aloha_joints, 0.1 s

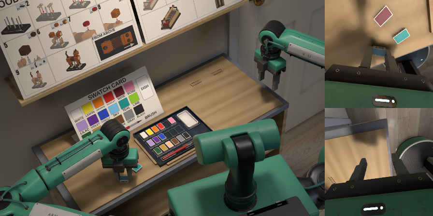R joints 112 57 -101 97 -77 97 -66, 587 -359 120, -1 0 -100, -97 -26 1, 60. L joints 93 56 -86 128 95 -94 50, 444 228 27, 0 1 -100, -37 -93 0, 29. Torso joints 438. Base. Camera -605 333 1331, 70 -17 -70, -32 -95 -8
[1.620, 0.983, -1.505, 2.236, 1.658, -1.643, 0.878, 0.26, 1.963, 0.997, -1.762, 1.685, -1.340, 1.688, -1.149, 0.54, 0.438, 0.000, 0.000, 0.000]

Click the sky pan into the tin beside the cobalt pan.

[1.641, 0.976, -1.485, 2.228, 1.687, -1.662, 0.863, 0.16, 1.963, 0.997, -1.762, 1.684, -1.340, 1.688, -1.149, 0.54, 0.438, 0.000, 0.000, 0.000]
